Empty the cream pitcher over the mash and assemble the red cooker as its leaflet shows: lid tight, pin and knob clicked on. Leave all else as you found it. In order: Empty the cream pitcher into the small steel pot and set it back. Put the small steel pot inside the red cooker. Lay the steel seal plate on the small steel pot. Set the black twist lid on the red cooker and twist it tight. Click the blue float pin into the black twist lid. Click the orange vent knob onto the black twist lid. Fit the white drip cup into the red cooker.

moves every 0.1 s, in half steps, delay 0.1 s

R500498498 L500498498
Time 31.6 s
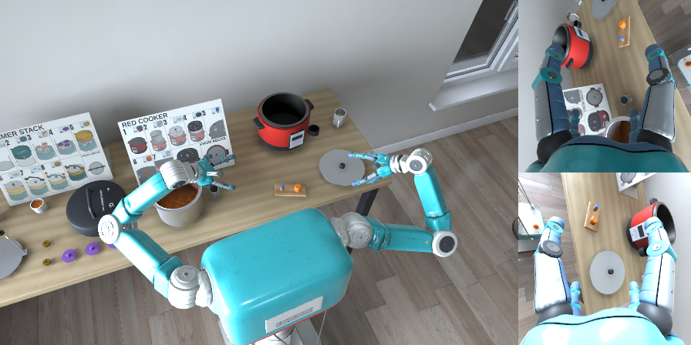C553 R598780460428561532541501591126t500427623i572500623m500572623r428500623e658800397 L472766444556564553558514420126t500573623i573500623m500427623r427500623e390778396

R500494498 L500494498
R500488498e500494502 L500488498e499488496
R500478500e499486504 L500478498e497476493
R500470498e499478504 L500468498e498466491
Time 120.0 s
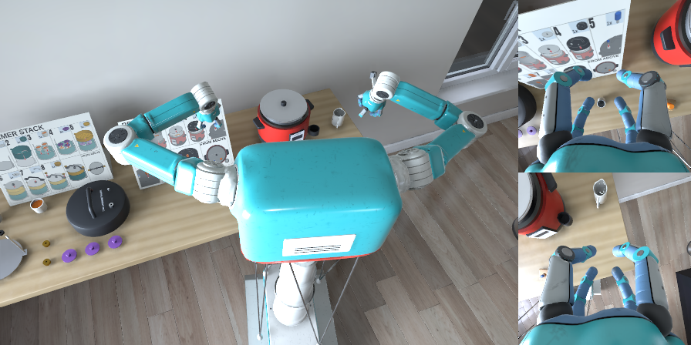C553 R608758512499591542573529439036t500475623i524500623m500525623r475500623e670729459 L458759500495591542562470573050t500532623i532500623m500468623r469500623e404720435

hold
hold
hold
L491500494t500498500i498500500m500502500r502500500 B500500500
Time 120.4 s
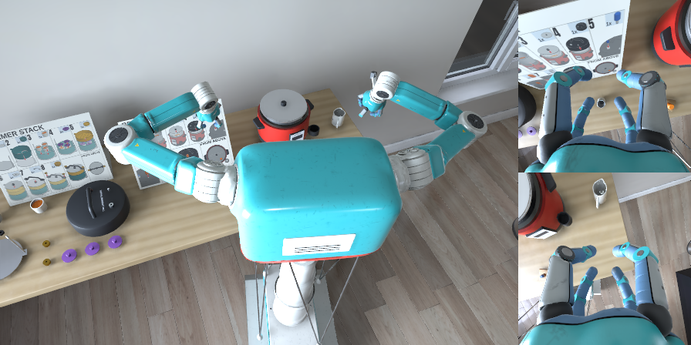C553 R609758512499591542573529439036t500475623i524500623m500525623r475500623e670729459 L459759500495591542562470572050t500532623i532500623m500468623r469500623e404720435

L478506489500498502500t500496499i494500499m500505499r505500499
L456512476497496505500t500499500i498500500m500502500r501500500
L433518468494494507500
L413528460494492509500
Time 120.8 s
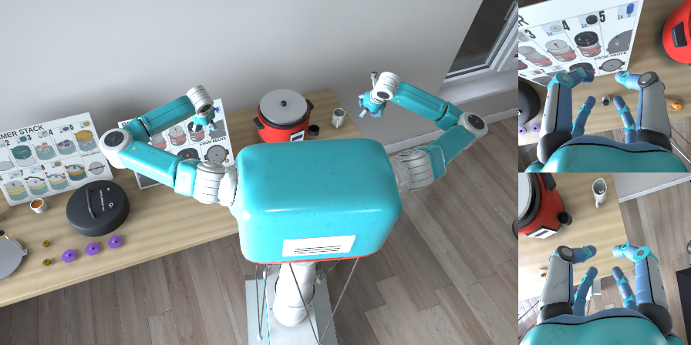C553 R609758512499591542573529439036t500475623i524500623m500525623r475500623e671729458 L450762496491591539561474575046t500530623i529500623m500471623r471500623e400718427

L398532450493490511500
L389534446493490513500
L389534446493490511500
R500498500 L389536448493492511500
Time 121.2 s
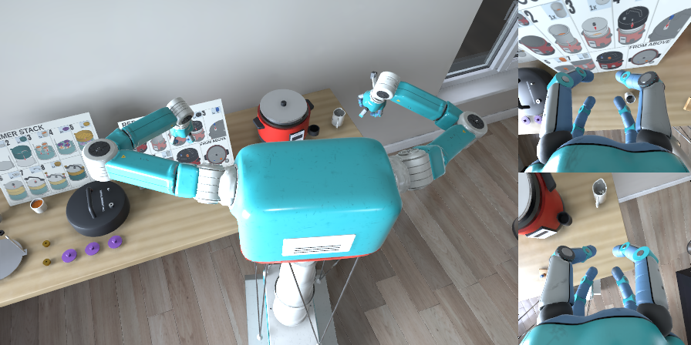C553 R609758512499591542573529439036t500475623i524500623m500525623r475500623e671729459 L426770486481592534557482580046t500530623i529500623m500470623r470500623e395709409

L389536448494492509500
L387536448497492505500
L387536446498492502500
L387536446498492500500
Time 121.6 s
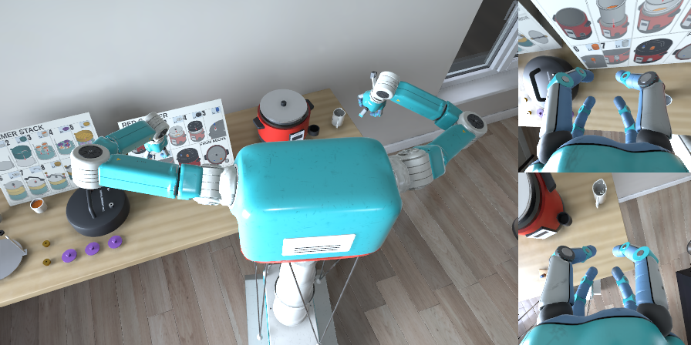C553 R609758512499591542573529438036t500475623i524500623m500525623r475500623e670729459 L402779475475592530553488584046t500530623i529500623m500470623r470500623e396697397

L387534448497492495500
L386534450492494490500
L386534450487494487500
L386534450483494484500
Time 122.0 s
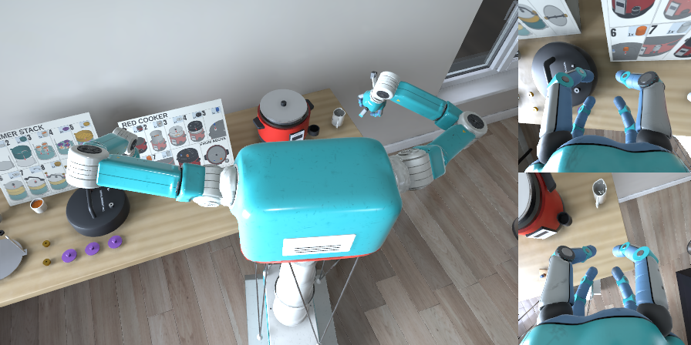C553 R609758512499591542573529439036t500475623i524500623m500525623r475500623e670729459 L377787464480595523548489587046t500530623i529500623m500470623r470500623e397693393

L388536450482494481500
L390536452480494481500
L394532453481494483500
L408526461485494486500
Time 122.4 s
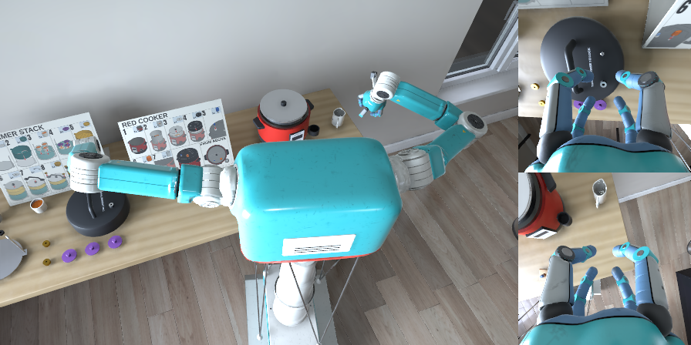C553 R609758512499591542573529439036t500475623i524500623m500525623r475500623e670729459 L354795453493599508542496590046t500530623i529500623m500470623r470500623e394706397

L424520466486496489500
L446514475490498491500
L465508484495498497500
L481502492498498500500
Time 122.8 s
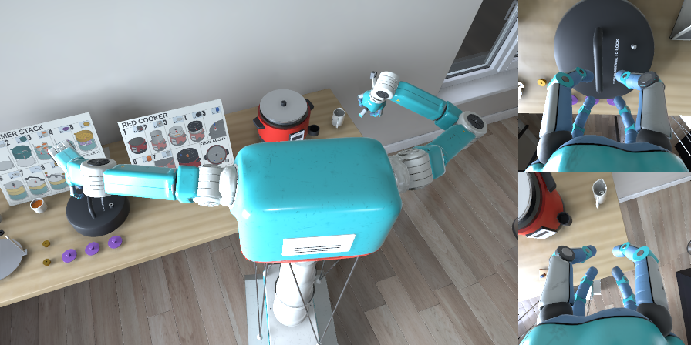C553 R609758512499591542573529439036t500475623i524500623m500525623r475500623e670729459 L342800448500600501540499592046t500530623i529500623m500470623r470500623e394720404

hold
hold
L500498500
hold
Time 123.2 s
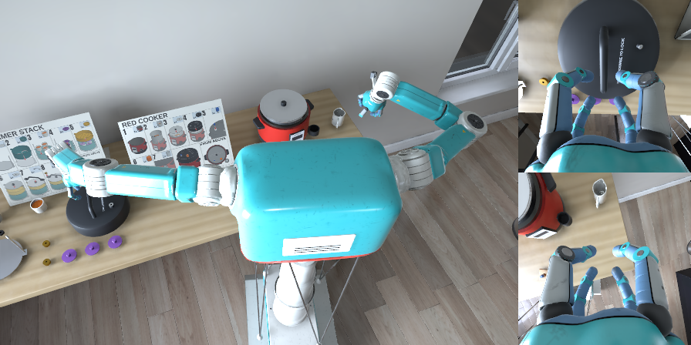C553 R609758512499591542573529439036t500475623i524500623m500525623r475500623e670729459 L341800447500600500540500592046t500530623i529500623m500470623r470500623e394721405

hold
L500506500500502500500
L500516500
L500528502500502500500
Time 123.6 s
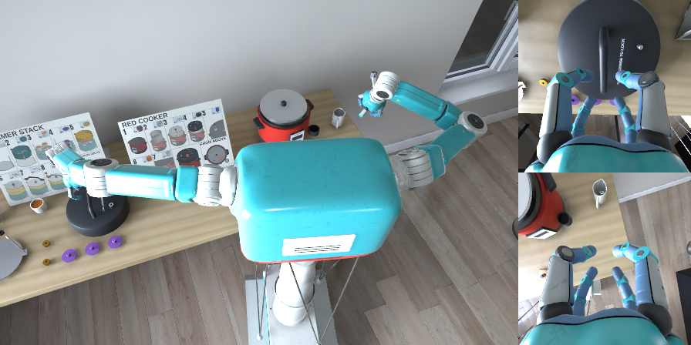C553 R609758512499591542573529439036t500475623i524500623m500525623r475500623e670729459 L341802447500600500541500591046t500530623i529500623m500470623r470500623e395722406

L498536502
L498538500498502500500
L498536500
L500534500
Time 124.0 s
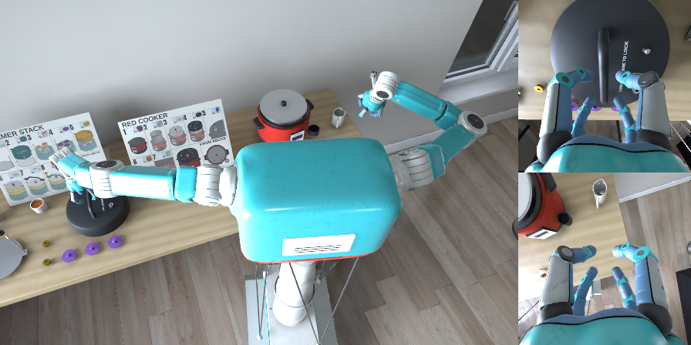C553 R608758512499591542573529439036t500475623i524500623m500525623r475500623e670729459 L340810448501600499542500591046t500530623i529500623m500470623r470500623e396730410

L500532498
L500526498
L500520498
L500510500
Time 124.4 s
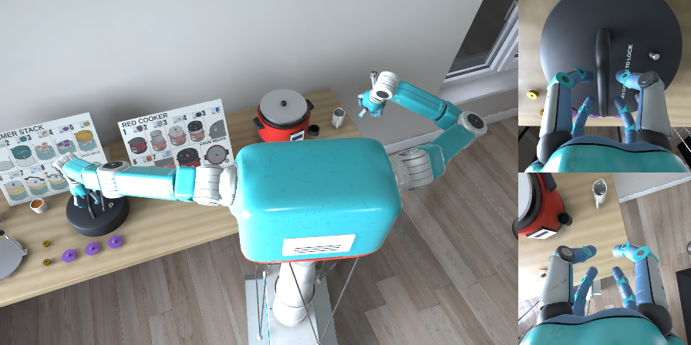C553 R608758512499591542573529439036t500475623i524500623m500525623r475500623e670729459 L341816448501600499542500591046t500530623i529500623m500470623r470500623e398735414

hold
hold
hold
Lt500495500i495500500m500504500r505500500
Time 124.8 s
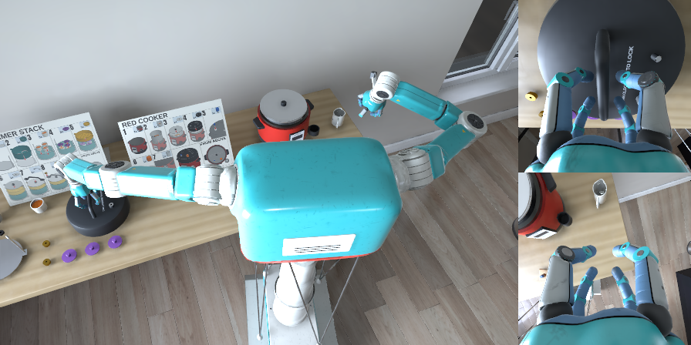C553 R608758512499591542573529439036t500475623i524500623m500525623r475500623e670729459 L341817448501600499542500591046t500530623i529500623m500470623r470500623e399736415

hold
Lt500495500i495500500m500504500r505500500
Lt500495500i495500500m500504500r505500500
Lt500495500i495500500m500504500r505500500
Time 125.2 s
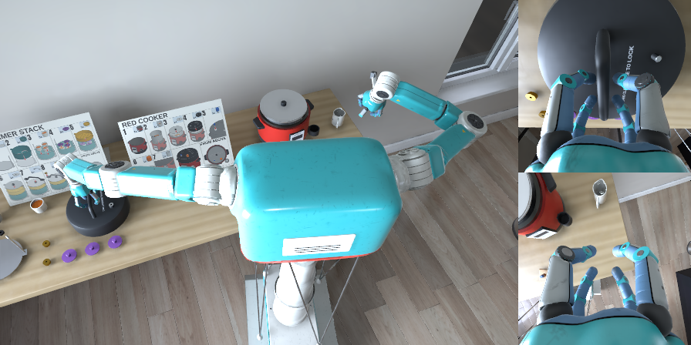C553 R608758512499591542573529439036t500475623i524500623m500525623r475500623e670729459 L341817448501600499542500591036t500524623i524500623m500475623r476500623e399736415

Lt500495500i495500500m500504500r505500500
Lt500495500i494500500m500504500r505500500
Lt500495500i494500500m500504500r505500500
Lt500495500i494500500m500504500r505500500
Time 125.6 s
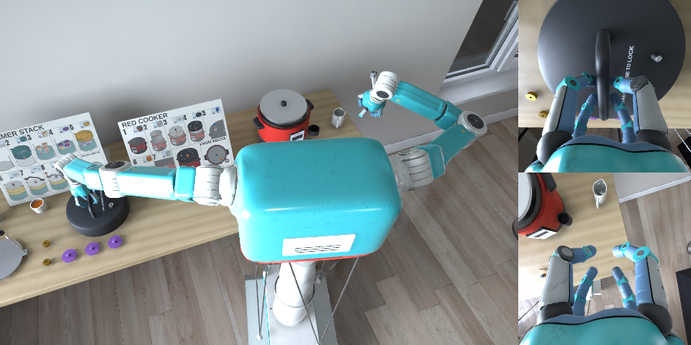C553 R608758512499591542573529439036t500475623i524500623m500525623r475500623e670729459 L341817448501600499542500591025t500517623i518500624m500479623r481500623e399736415

Lt500495500i494500500m500504500r505500500
Lt500495500i494500500m500504500r505500500
Lt500495500i494500499m500505500r506500500
Lt500499500i499500499m500505500r506500500
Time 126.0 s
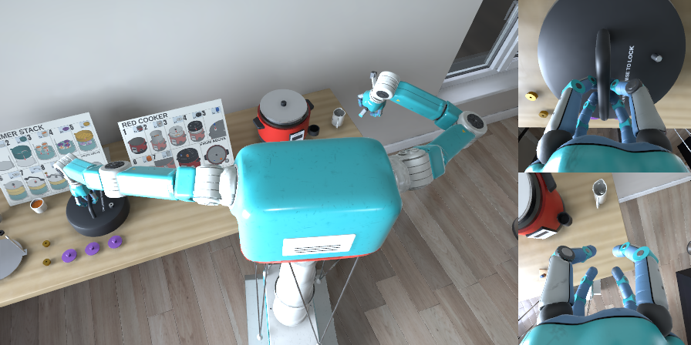C553 R608758512499591542573529439036t500475623i524500623m500525623r475500623e670729459 L340817448500600500542500591015t500512624i513500624m500484623r487500624e399736415

Lm500505500r506500499
Lt500501499m500505500r506500499
Lt500497499i497500499m500502499r503500499
Lt500488494i483500491m500514492r515500491
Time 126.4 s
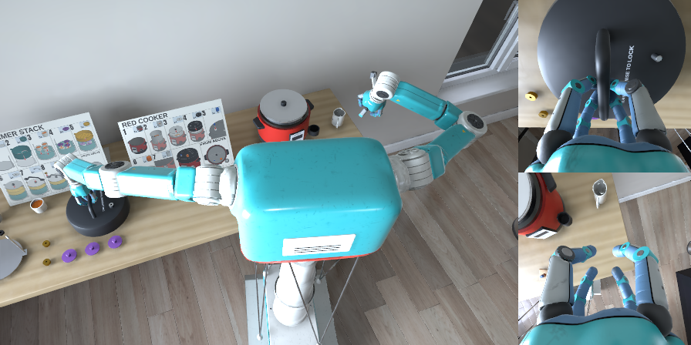C553 R608758512499591542573529439036t500475623i524500623m500525623r475500623e670729459 L341817448501600499542500591012t500513623i514500624m500487624r491500624e399736415

Lt500480487i471500480m500526481r527500479
Lt500476483i466500472m500532473r532500471
Lt500479485i471500477m500527478r529500474
L502486498i473500477r527500476
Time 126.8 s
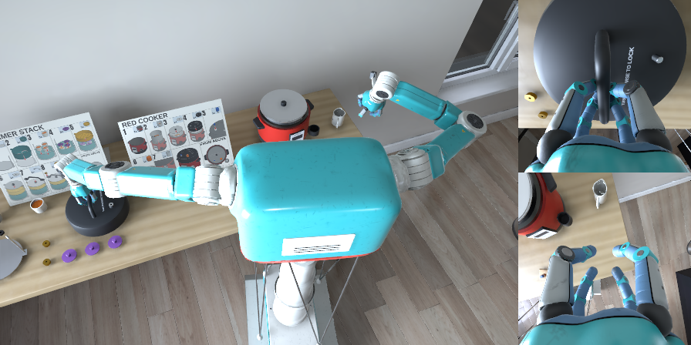C553 R608758513499591542573529439036t500475623i524500623m500525623r475500623e670729459 L341817448501600499542500591000t500507621i506500620m500494619r496500620e399736415

L506480501
L512470503
L516460504
L512438503
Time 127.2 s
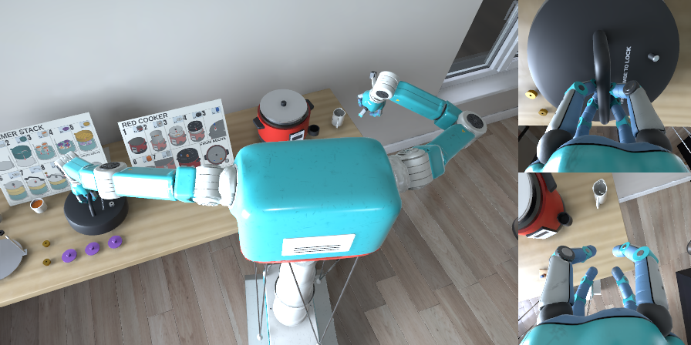C553 R608758513499591542573529439036t500475623i524500623m500525623r475500623e670729459 L343813448500600499542501591000t500507621i506500620m500494619r496500620e396730409

L508420502
L518408502502504500500
L542406505502512500500
L564404508500518500500
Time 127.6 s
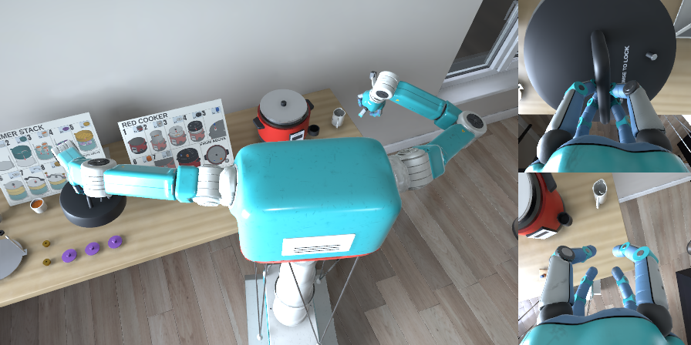C553 R608758513499591542573529439036t500475623i524500623m500525623r475500623e670729459 L347796450500600500545500589000t500507621i506500620m500494619r496500620e394713401

L582406510498522498500
L593412515500524498500
L601420517500528498500
L609430518500530498500
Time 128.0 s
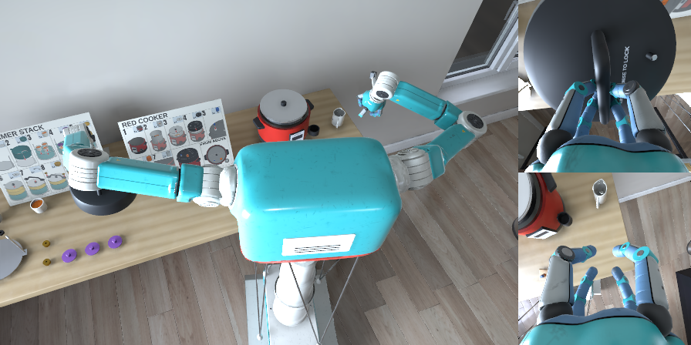C553 R608758513499591542573529439036t500475623i524500623m500525623r475500623e670729459 L366778453500600500561500579000t500507621i506500620m500494619r496500620e397694394

L614440520500530498500
L617450518500532500500
L616452520500532500500
L618454521500532498500
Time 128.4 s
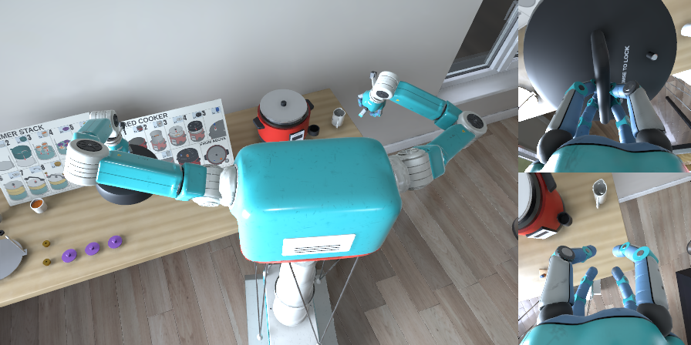C553 R608758513499591542573529439036t500475623i524500623m500525623r475500623e670729459 L391767457499600500578501563000t500507621i506500620m500494619r496500620e401684391

L618454521500532498500
L616456520498532498500
L613458519498532500500
L601460517500528500500
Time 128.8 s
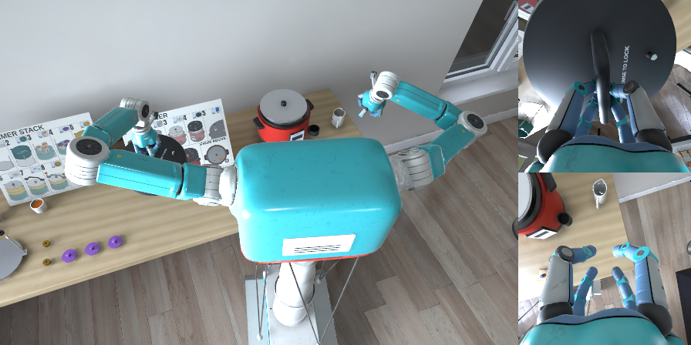C553 R608758512499591542573529439036t500475623i524500623m500525623r475500623e670729459 L416759461499600499591501542000t500507621i506500620m500494619r496500620e399687393

L585466513500524498500
L564474508500518498500e489534530
L540482505500510500500e494520525
L522486503500506500500
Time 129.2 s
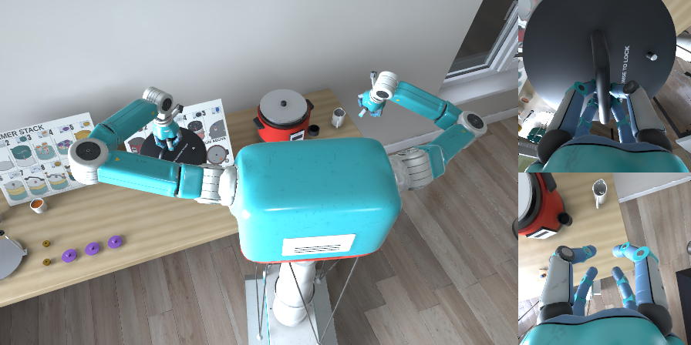C553 R608758513499591542573529439036t500475623i524500623m500525623r475500623e670729459 L430754464499600500595501530000t500507621i506500620m500494619r496500620e397694399

hold
hold
hold
B500500498
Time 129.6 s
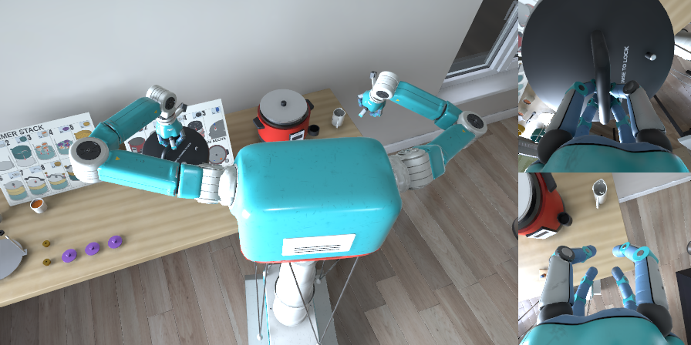C553 R608758512499591542573529439036t500475623i524500623m500525623r475500623e670729459 L431754464499600500596501528000t500507621i506500620m500494619r496500620e396695400

B498500493
B495500484
R501496494 B493500474
L503492495 B491499466
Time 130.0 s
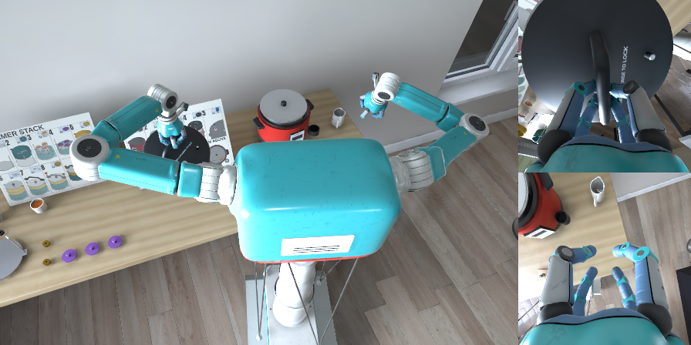C553 R612758508500591542571529436036t500475623i524500623m500525623r475500623e672729452 L433754466500600500597501525000t500507621i506500620m500494619r496500620e396695404

R503496497 B489498459
R502498498 B487498450
B485497441
R502498498 L502494500 B483496433
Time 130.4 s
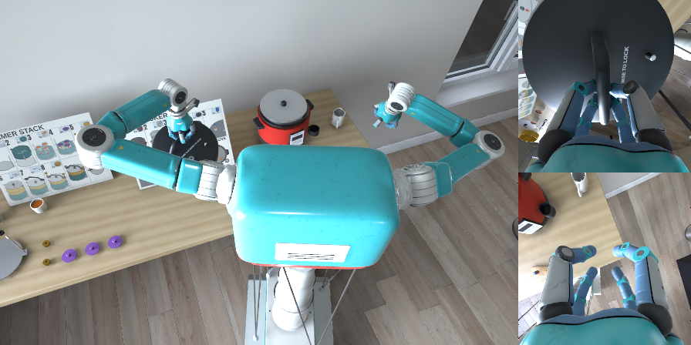C553 R624758494505591541563529428036t500475623i524500623m500525623r475500623e677729431 L441754473500600500599500514000t500507621i506500620m500494619r496500620e397695415

B481495424
B480494414
R501498496 L502494500 B479493403
R503498497 B479492395
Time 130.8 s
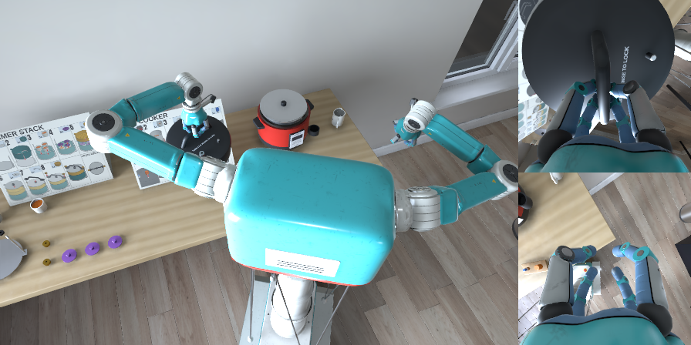C553 R638758470512591540550529419036t500475623i524500623m500525623r475500623e680729399 L454754480500600500600500497000t500507621i506500620m500494619r496500620e401696431

B479491390
R500498500500502500500 B479490388
R500498500 B478489386
B477487386
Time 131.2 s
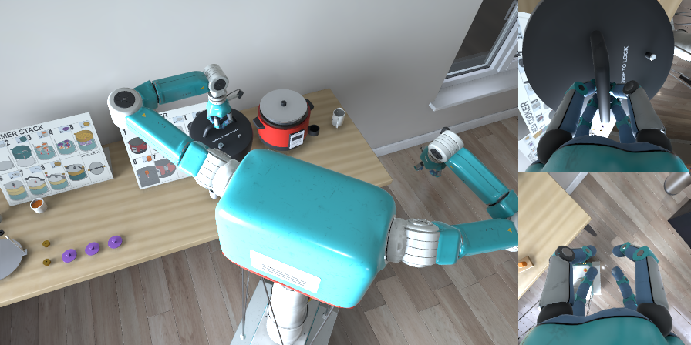C553 R652758436521591536529529409036t500475623i524500623m500525623r475500623e676729357 L476754489499600500596500473000t500507621i506500620m500494619r496500620e413696455

L500494498 B477485387
R500498498 B477483389
B478482391
B478480393
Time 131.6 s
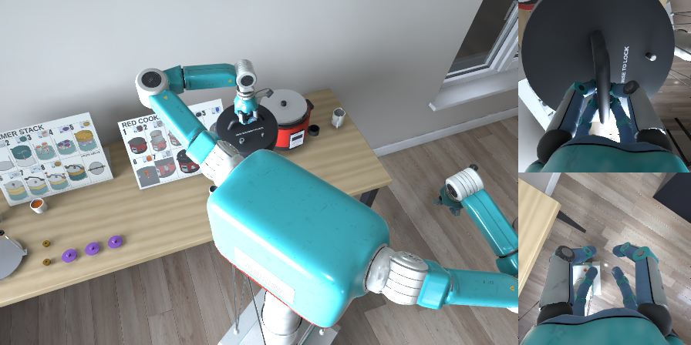C553 R658758400529591530506529405036t500475623i524500623m500525623r475500623e662729318 L499754493500600500587500451000t500507621i506500620m500494619r496500620e429696475

B478479396
B479477401
B481475407
B482473412
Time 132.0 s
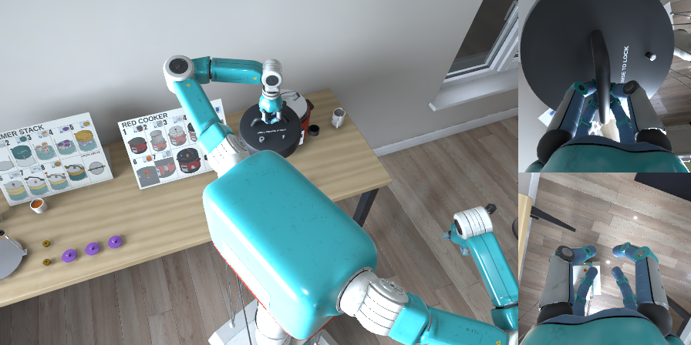C553 R656758369535591523487529405036t500475623i524500623m500525623r475500623e644729288 L519754493500600500576501435000t500507621i506500620m500494619r496500620e448696489

B483472418
R500498500 B484471425
L498494500 B486469433
B488468441
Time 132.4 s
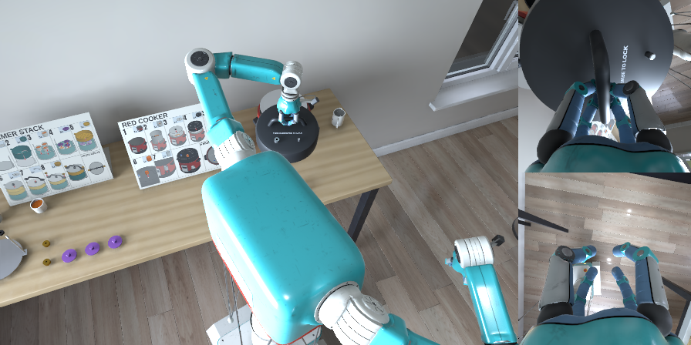C553 R651758348538591518474529408036t500475623i524500623m500525623r475500623e628729270 L534754491500600500566500425000t500507621i506500620m500494619r496500620e462696497

R502500500 B490467452
R502498502500498500500 L500494500 B492466467
hold
L496494499
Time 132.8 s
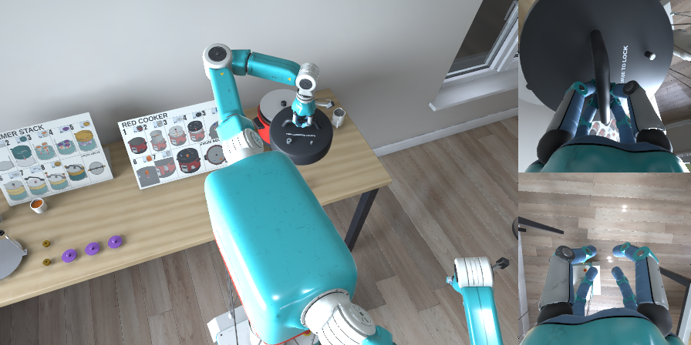C553 R649758337539591515466529410036t500475623i524500623m500525623r475500623e618729261 L545754489500600500559501419000t500507621i506500620m500494619r496500620e473696501

hold
R496496499
L496494499
hold
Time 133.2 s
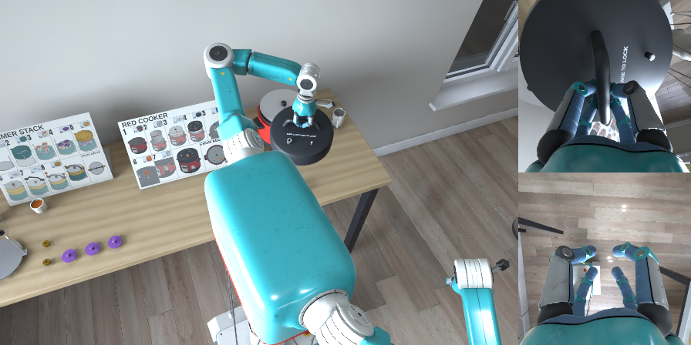C553 R648758337539591515466529411036t500475623i524500623m500525623r475500623e618729261 L544754489500600500559500419000t500507621i506500620m500494619r496500620e473695501

hold
hold
hold
L504494501500496500500 B500500500
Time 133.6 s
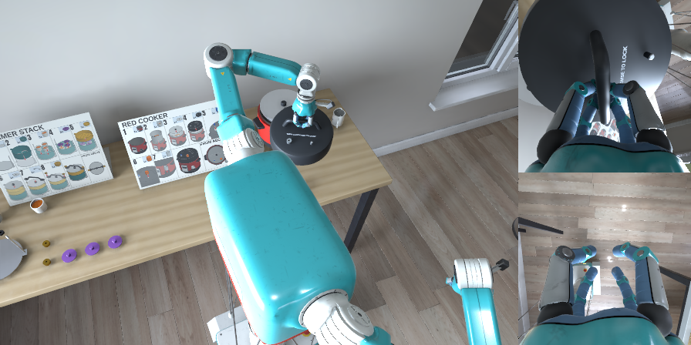C553 R648758337539591515466529411036t500475623i524500623m500525623r475500623e618729261 L544754489500600500559500419000t500507621i506500620m500494619r496500620e473695501

L512494503500488500500
L525494508500478500500
R497498497 L537494510500470500500
L544494512500460500500
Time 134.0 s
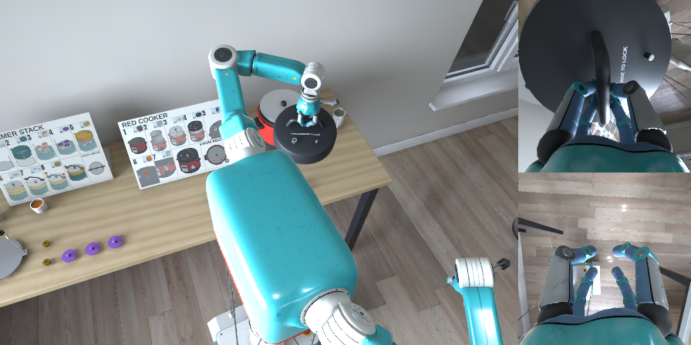C553 R649758337539591515466529411036t500475623i524500623m500525623r475500623e618729261 L550754491499600500570500429000t500507621i506500620m500494619r496500620e478701504

R498496500 L549494517502454500500
L549494517502456500500
L544494514500464498500
L527494508500474498500
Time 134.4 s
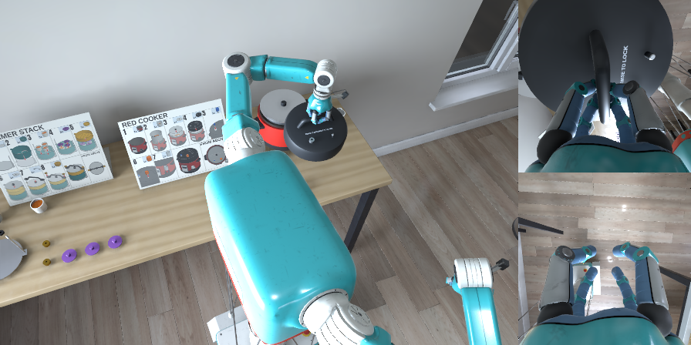C553 R649758338539591515466529411036t500475623i524500623m500525623r475500623e618729261 L560754494499600500589500454000t500507621i506500620m500494619r496500620e489709506

L514492503500484500500
hold
R498498498
hold
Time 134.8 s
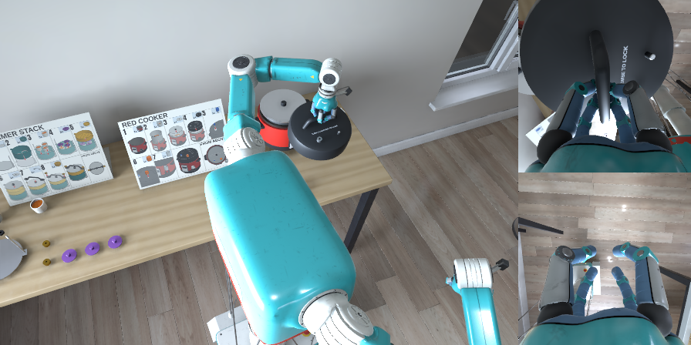C553 R648758337539591515466529411036t500475623i524500623m500525623r475500623e618729261 L562754495499600499592501460000t500507621i506500620m500494619r496500620e491710506

hold
hold
hold
L497494505502496498500
